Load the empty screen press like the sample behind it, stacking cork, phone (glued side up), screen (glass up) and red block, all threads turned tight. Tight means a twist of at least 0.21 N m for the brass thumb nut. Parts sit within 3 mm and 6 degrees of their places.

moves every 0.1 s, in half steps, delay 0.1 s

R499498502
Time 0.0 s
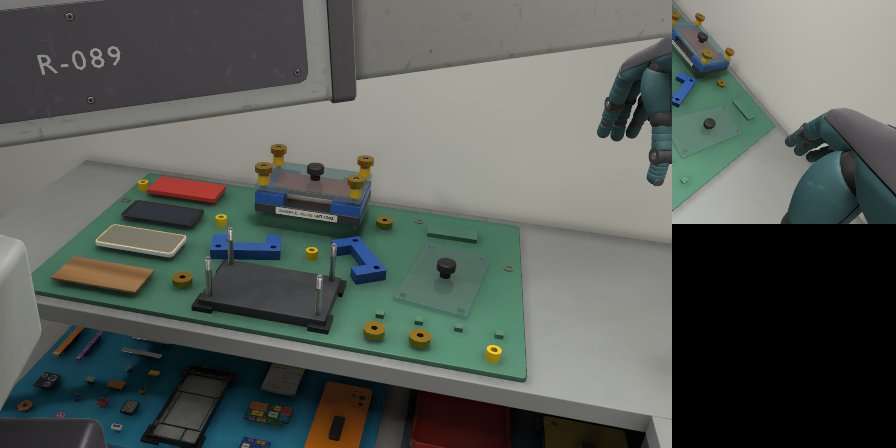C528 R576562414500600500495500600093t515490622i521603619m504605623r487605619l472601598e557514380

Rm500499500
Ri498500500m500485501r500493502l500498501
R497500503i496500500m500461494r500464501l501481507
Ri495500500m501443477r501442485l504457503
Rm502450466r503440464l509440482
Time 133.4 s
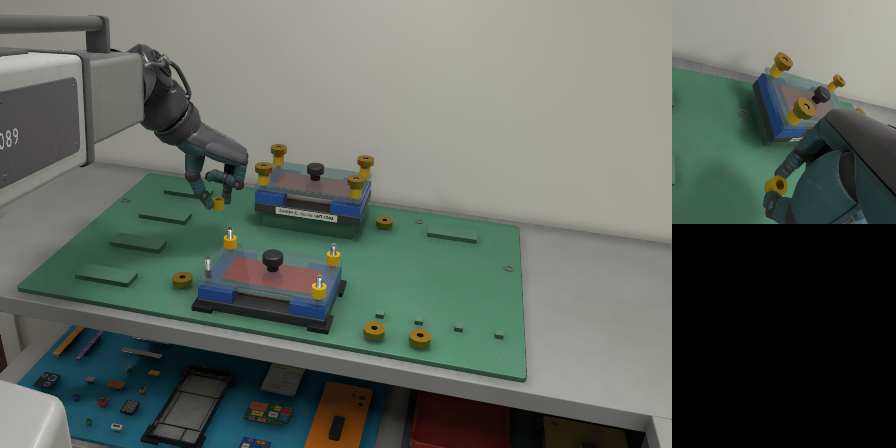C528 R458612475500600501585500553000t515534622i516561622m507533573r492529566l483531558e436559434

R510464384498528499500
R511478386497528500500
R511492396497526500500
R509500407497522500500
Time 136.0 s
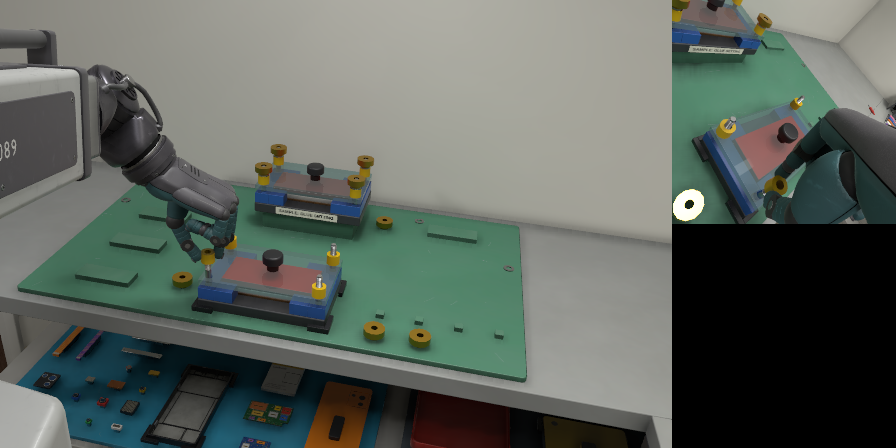C528 R461612436500600500598500522000t515534622i516561622m507533573r492529566l483531558e434556402

R500512500
R502512501
R500512503
R502510501
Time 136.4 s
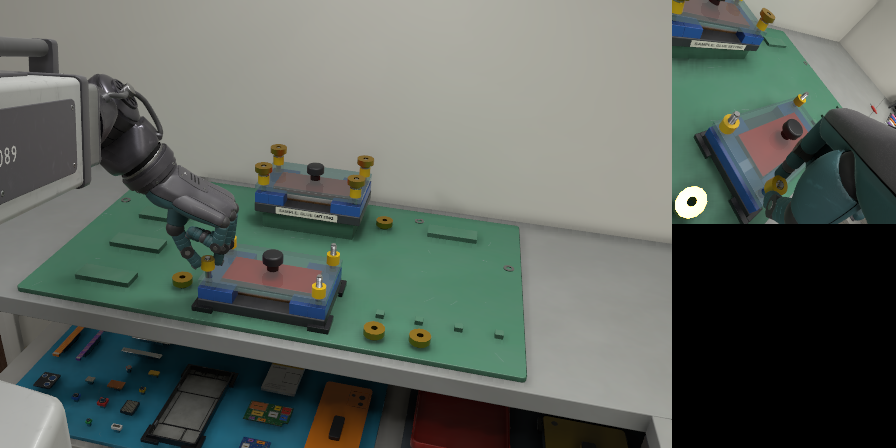C528 R461615435500600500598500522000t515534622i516561622m507533573r492529566l483531558e434558402

R502510501
R502512501
R502512501
R502510501
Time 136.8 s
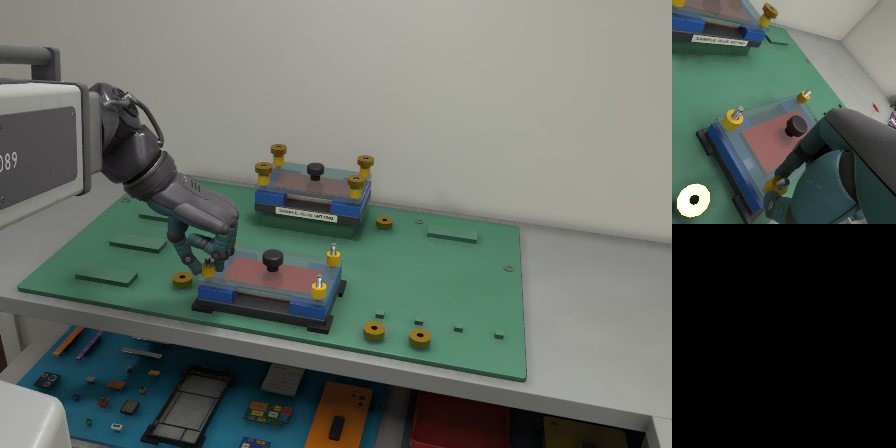C528 R461617435500600500598500522000t515534622i516561622m507533573r492529566l483531558e434560402

hold
hold
R499502502t502506499i501494499r500500498
R500504503t501503499i500497499r500500499
Rt500499500i500499500r500500501
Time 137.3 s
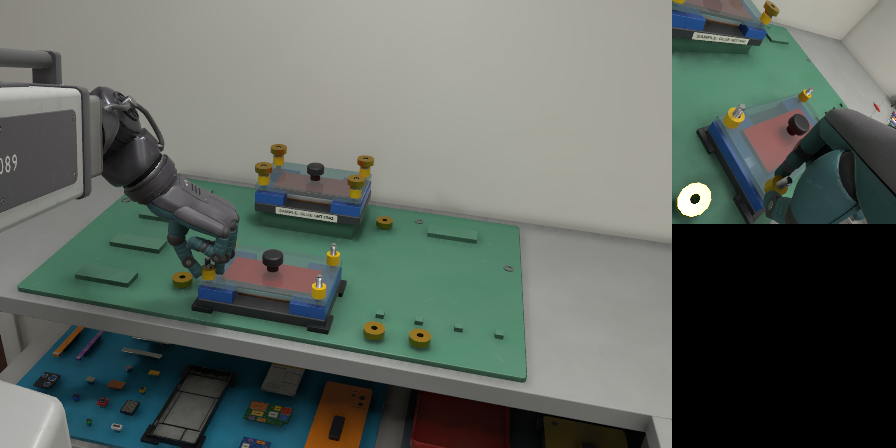C528 R461618435500600500598500522000t516534622i516561622m507533573r492529566l483531558e434561402

R502502501i500501500r500500501
Rr500500499
Rt500499500i500501500r500500499
R502498501t500498500i500502500
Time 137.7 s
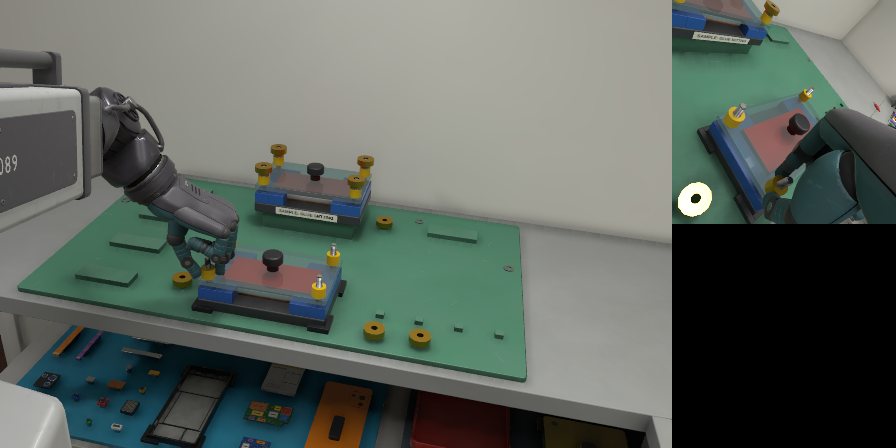C528 R461618435500600500598500522001t516532622i516562622m507533573r492529567l483531559e434561402

R502492501i500502500
R500482500t500498500i500503500m500500502r500500501l500500502
R499474502t500496500i500504500m500500506r499501504l499501504
R500472503i499503500m500501505r499501505l500500505
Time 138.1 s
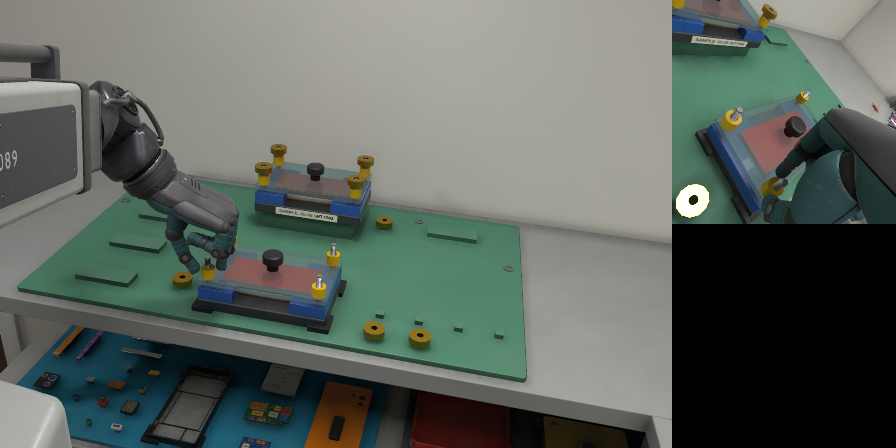C528 R461615435500600500598500522004t516530622i516565622m507533574r492529568l483531560e434559402

R502472501r499502505l500500506
R502474501i499501500m500501506r500502504l500500506
R502480501m500501506r500501503
R502490501i500501500m500501506r500500502l500501503
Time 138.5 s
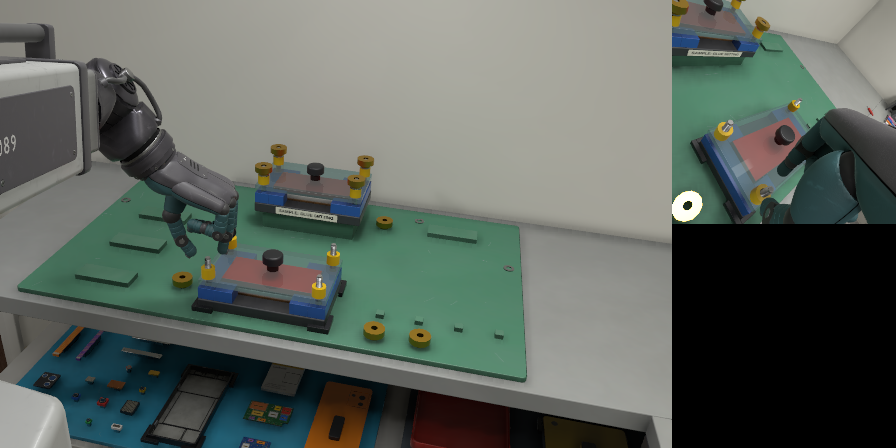C528 R461609435500600500598500522009t515527622i515567622m507534581r492531574l482531566e434554401

Rr500500502l500501502
Rm499501502l500501502
Rm499501502r500500502l500501502
Rl500501502
Rt499496501i499506501m500501501
Rt499485502i499517500
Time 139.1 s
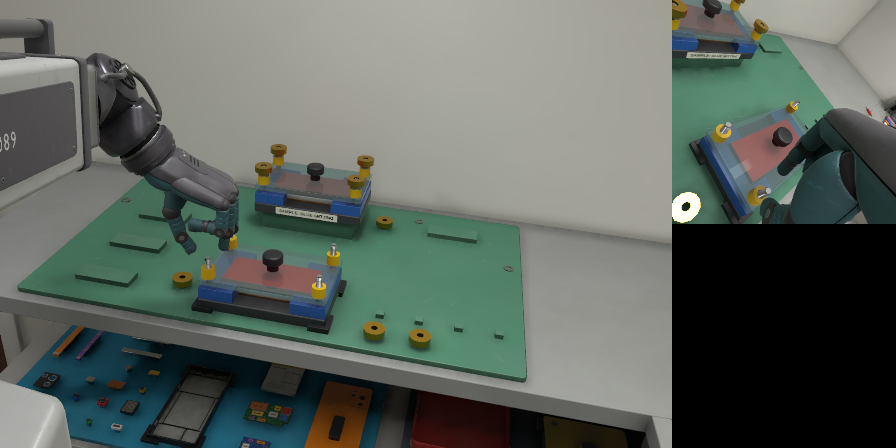C528 R461609435500600500598500522010t515527622i515568622m506535586r492531578l482532570e434553401

Rt500474502i500527498
Rt500471500i501528496
Rt500478498
Rt500487498
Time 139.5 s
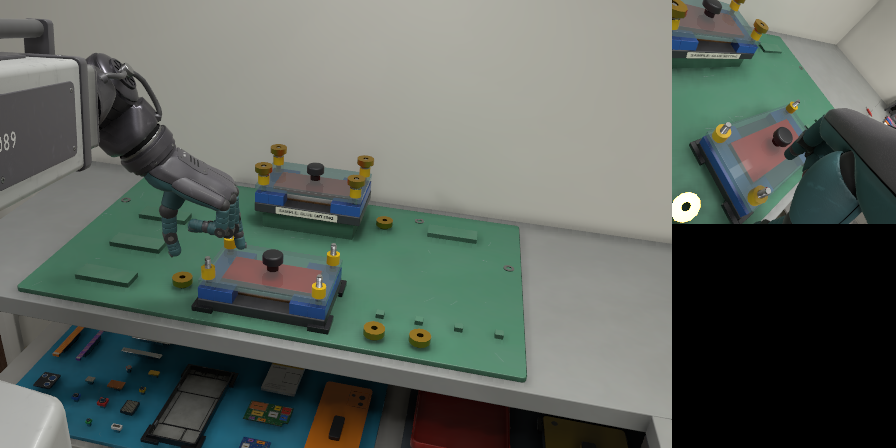C528 R461609435500600500598500522048t515503624i515595621m506536587r492531578l482532570e434553401

hold
hold
R491502513t500502500i500498501
R482504530500496500500t500506500i500495502
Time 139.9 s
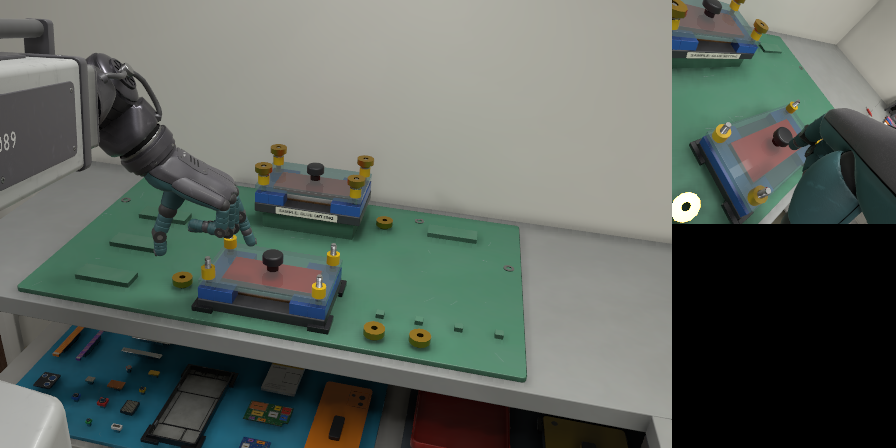C528 R461609435500600500598500522065t515490622i516603619m506536587r492531578l482532570e434553401

R474508546500494500500t500509500i499493502
R466512555500492500500t500510499i499491502
R459514565500492500500t500509499i500491500
R456516570502490501500t500510493i500490493
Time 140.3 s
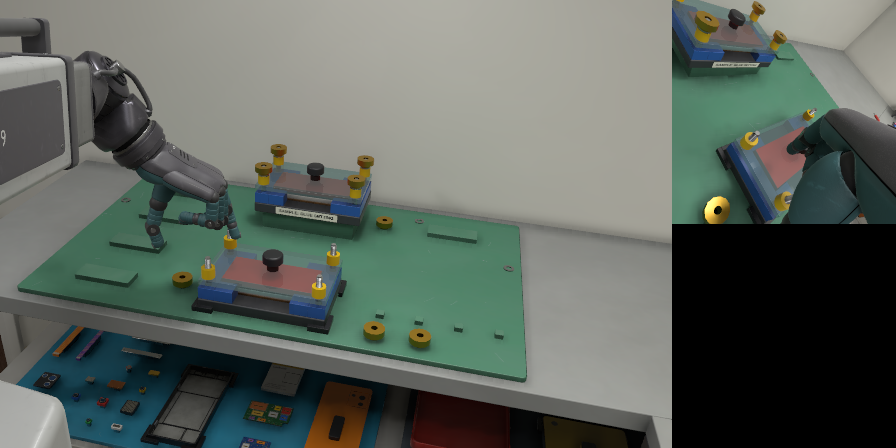C528 R455610444500600500597500526052t515499622i515595621m506536587r492531578l482532570e430555409

R456518573502490501500t500511487i500490488
R454518571500490500500t500509487i501490485
R456518573500490500500t501509490i502491490
R454518571502490501500t502509494i502490495
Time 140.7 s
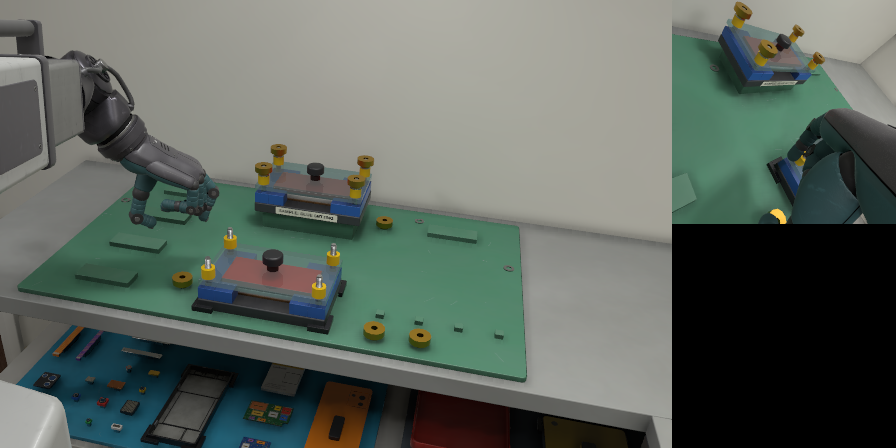C528 R445614459500600500595500532031t515513610i515582610m506536587r492531578l482532570e422558422

R454516571502490501500t502510496i502490499
R454516571500490500500t501510498i500495500
R456518573500490500500t500504499i500495500
R457518571502490501500t500503500
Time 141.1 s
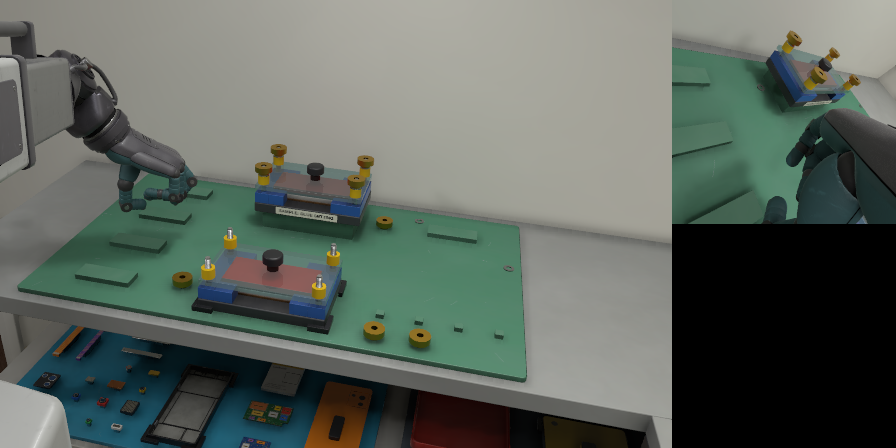C528 R435617474500600500592500539014t517524604i517570605m506536587r492531578l482532570e415562436

R456516570502490501500
R456516570502490501500
R457516568502492501500t500500499i501496499m500500499r500500498l501500499
R461516564500492500500t500499500i500499500m500501500r500500499l501500500
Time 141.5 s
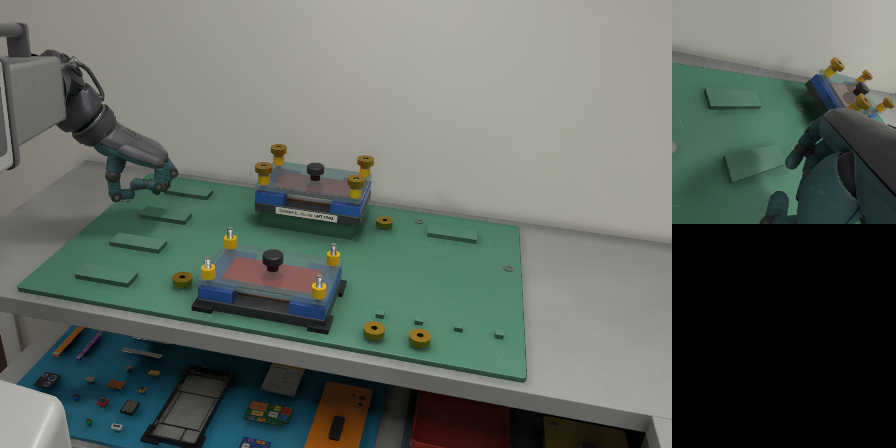C528 R426621489500600500589500546009t517527604i517568605m506536587r492531578l482532570e407565449

R465514557500492500500t500499500m500501500
R470512550502492501500t500501500m500500501l500500501
R473512543502494501500i500501500
R479512537502494501500
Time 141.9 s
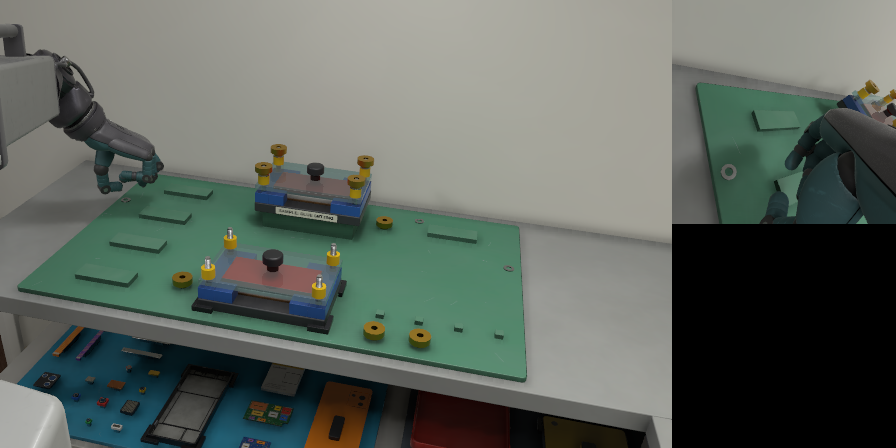C528 R417624501500600500586500551010t517527604i518567605m506537587r492531578l482532570e401568460

R482510530
R486510522500498500500
R493510515500498500500
R498508506
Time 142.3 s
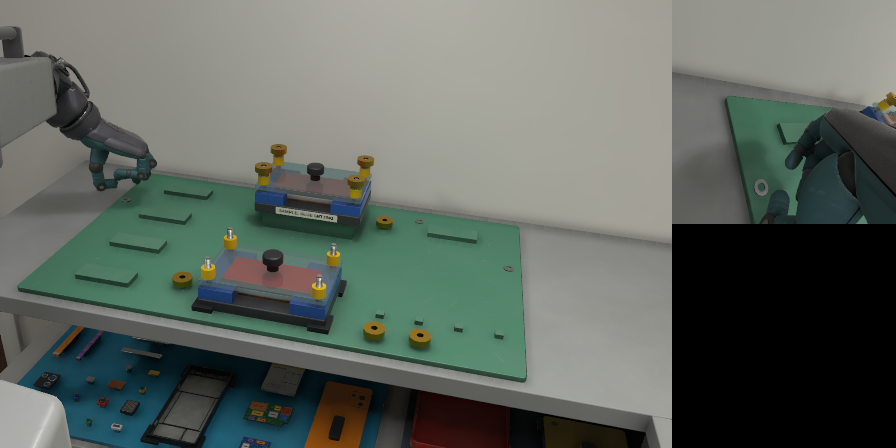C528 R413627508500600500585500553008t517528604i518567605m506536587r492531578l482532570e397571466

R502504501
hold
hold
hold
